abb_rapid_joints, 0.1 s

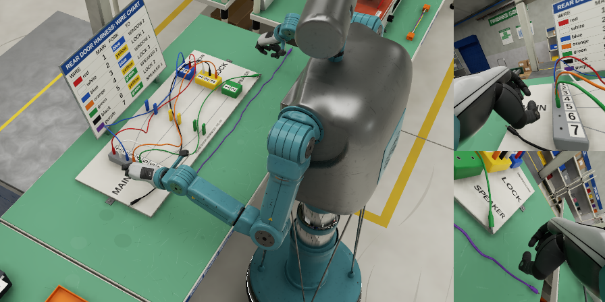R joints -3 44 1 112 23 -71 14, 414 -436 54, -6 -23 -97, 100 -5 -5, 6, tips 17 32 106, 18 62 108, 7 44 74. L joints -1 13 5 110 11 -41 36, 513 291 84, 52 -32 -79, -81 -47 -35, 6, tips 17 -32 107, 18 -62 108, 6 -43 74. Torso joints 392. Base. Camera -252 1070 1443, 32 -56 -77, -87 -49 -1
T_ROB_R: MoveAbsJ [-2.8,43.8,1.4,112.2,22.9,-70.8,14.5], vmax, fine, tool0;
T_ROB_R: g_MoveTo 6.0;
T_ROB_R: Set_thumb [17.4,31.9,106.4];
T_ROB_R: Set_index [17.8,62.3,107.7];
T_ROB_R: Set_middle [6.6,43.5,73.8];
T_ROB_L: MoveAbsJ [-1.1,12.8,4.7,110.3,11.0,-40.9,36.4], vmax, fine, tool0;
T_ROB_L: g_MoveTo 5.9;
T_ROB_L: Set_thumb [17.4,-31.5,106.6];
T_ROB_L: Set_index [18.3,-61.6,107.7];
T_ROB_L: Set_middle [6.1,-43.3,73.7];
Set_torso [391.6];
Set_base [0.0,0.0,0.0];

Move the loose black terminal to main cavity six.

T_ROB_R: MoveAbsJ [-4.5,46.6,4.4,109.8,27.8,-68.6,11.4], vmax, fine, tool0;
T_ROB_R: g_MoveTo 5.5;
T_ROB_R: Set_thumb [17.4,31.2,105.7];
T_ROB_R: Set_index [17.6,62.2,107.6];
T_ROB_R: Set_middle [6.6,43.7,74.1];
T_ROB_L: MoveAbsJ [-1.3,11.6,4.3,112.4,2.8,-43.8,34.4], vmax, fine, tool0;
T_ROB_L: g_MoveTo 5.7;
T_ROB_L: Set_thumb [17.3,-31.5,106.6];
T_ROB_L: Set_index [18.2,-61.5,107.7];
T_ROB_L: Set_middle [5.8,-43.5,73.6];
Set_base [0.1,0.0,0.0];
